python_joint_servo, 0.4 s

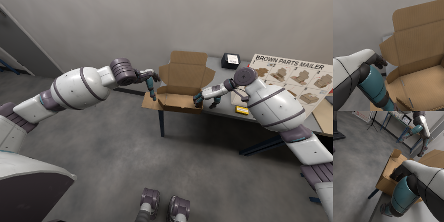R joints 66 41 -44 102 86 -79 -53, 642 -117 824, 0 3 -100, -10 99 3, 65, tips 21 16 153, 30 101 155, 6 101 154. L joints 61 58 -44 127 38 -68 74, 650 188 891, 6 -35 -94, -99 -15 0, 119, tips 21 18 149, 30 -134 151, 6 -135 152. Torso joints 439. Base. Camera 203 16 1380, 53 13 -84, 23 -97 0
right.servo_j([1.153, 0.711, -0.761, 1.783, 1.504, -1.381, -0.929])
right.gripper.move(0.065)
right.move_thumb(0.021, 0.016, 0.153)
right.move_index(0.030, 0.101, 0.155)
right.move_middle(0.006, 0.101, 0.154)
left.servo_j([1.056, 1.018, -0.776, 2.218, 0.668, -1.189, 1.286])
left.gripper.move(0.119)
left.move_thumb(0.021, 0.018, 0.149)
left.move_index(0.030, -0.134, 0.151)
left.move_middle(0.006, -0.135, 0.152)
torso.move(0.439)
base.move(0.000, 0.000, 0.000)

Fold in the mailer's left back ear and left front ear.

right.servo_j([1.221, 0.686, -0.745, 1.851, 1.472, -1.402, -0.718])
right.gripper.move(0.088)
right.move_thumb(0.021, 0.003, 0.153)
right.move_index(0.030, 0.114, 0.155)
right.move_middle(0.006, 0.114, 0.154)
left.servo_j([1.056, 1.017, -0.777, 2.215, 0.669, -1.188, 1.285])
left.move_thumb(0.021, 0.018, 0.150)
left.move_middle(0.006, -0.136, 0.152)
